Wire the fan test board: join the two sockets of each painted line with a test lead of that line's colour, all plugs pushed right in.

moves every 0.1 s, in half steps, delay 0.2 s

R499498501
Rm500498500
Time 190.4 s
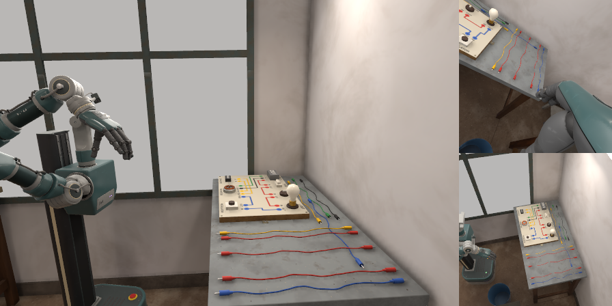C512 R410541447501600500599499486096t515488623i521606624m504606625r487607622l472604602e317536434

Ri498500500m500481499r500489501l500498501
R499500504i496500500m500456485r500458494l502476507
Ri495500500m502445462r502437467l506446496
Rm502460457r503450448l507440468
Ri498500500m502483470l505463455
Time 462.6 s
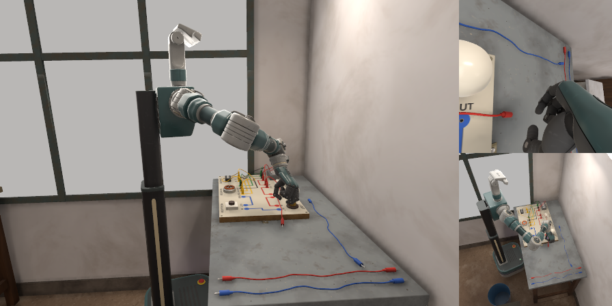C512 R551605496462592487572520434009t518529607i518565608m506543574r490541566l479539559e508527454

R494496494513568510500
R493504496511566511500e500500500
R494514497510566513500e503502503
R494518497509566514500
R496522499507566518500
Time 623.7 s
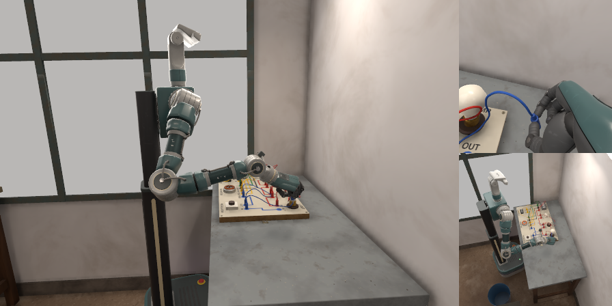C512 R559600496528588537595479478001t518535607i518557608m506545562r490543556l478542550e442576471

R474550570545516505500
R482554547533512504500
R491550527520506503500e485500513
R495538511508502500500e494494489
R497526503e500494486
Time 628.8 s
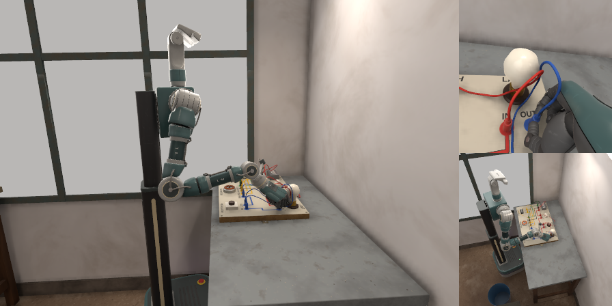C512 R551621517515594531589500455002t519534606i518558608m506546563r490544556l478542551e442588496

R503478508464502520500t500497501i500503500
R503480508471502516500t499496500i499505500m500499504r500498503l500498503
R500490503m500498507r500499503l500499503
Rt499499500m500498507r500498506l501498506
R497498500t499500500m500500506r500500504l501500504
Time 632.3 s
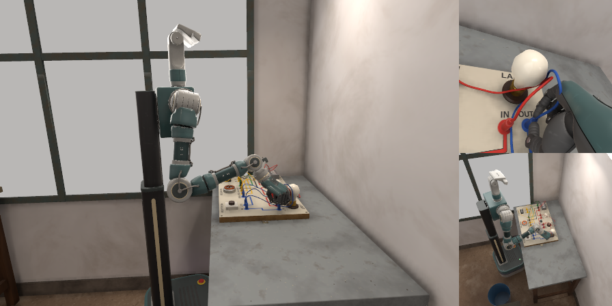C512 R552619517507599512589499455001t518534607i519556609m507545563r490543556l478542551e448590498

R493490493t500497500i500503500
R490478485t500494500i499507500m500499505r500499502l500500503
R488466478500498500500t500497500m500498507r500499506l501499503
R487456468500494500500m500499507l501499506
R484448454500488500500m500500506
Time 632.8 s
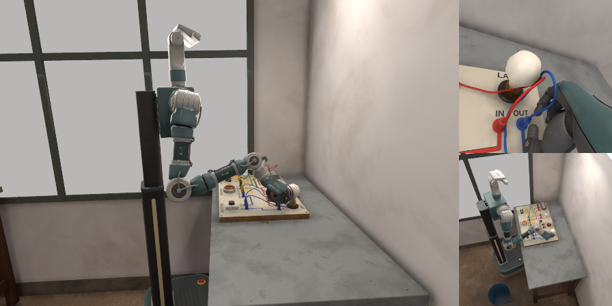C512 R550616515506599512589499455009t518529607i518562608m507544566r490541558l478541553e448589497

R482442438500482500500i500500499r500500502l500499504e490468421
R482440427500476500500r500500502l500500502
R479442418500472500500m500500501
R480446414500468500500r500500502l501500501
R480444414500468500500
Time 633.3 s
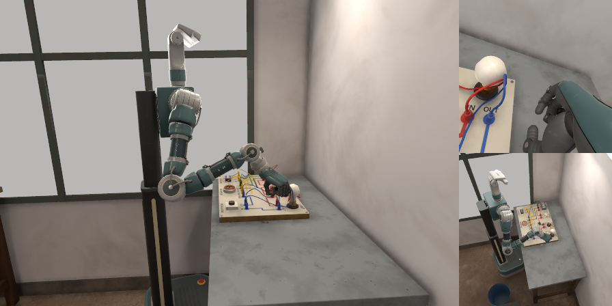C512 R546602499505599513595500469009t518529607i518564608m507543573r490541564l478539559e446583481

R482446415500468500500
R483450422500472500500
R485458435500476500500
R491470455500482500500
R494480472500488500500
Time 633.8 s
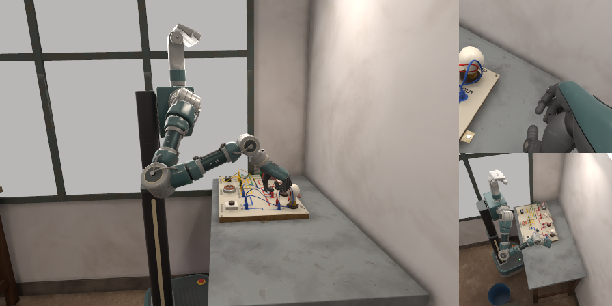C512 R542589479501599513600499493009t518529607i518564608m507543574r490541566l479539560e440568461

R496490487
hold
hold
hold
hold
hold
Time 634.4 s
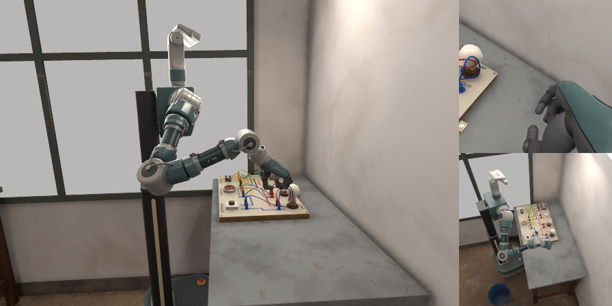C512 R541584471500599513600499503009t518529607i518564608m507543574r490541566l479539560e439564458

R501502501
hold
hold
hold
hold
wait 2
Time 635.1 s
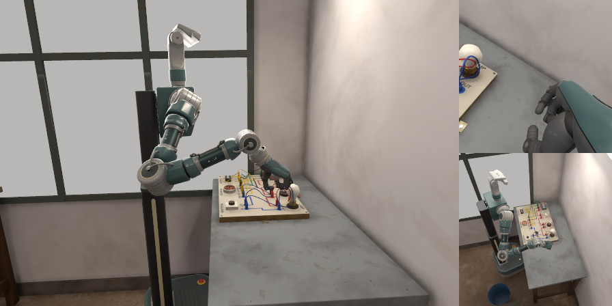C512 R541584471500599513600499503009t518529607i518564608m507543574r490541566l479539560e439564458

hold
hold
hold
hold
hold
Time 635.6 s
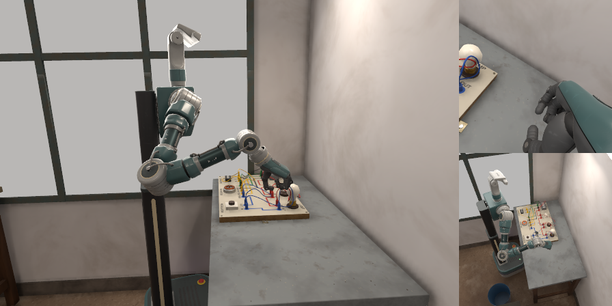C512 R541584471500599513600499503009t518529607i518564608m507543574r490541566l479539560e439564458

done
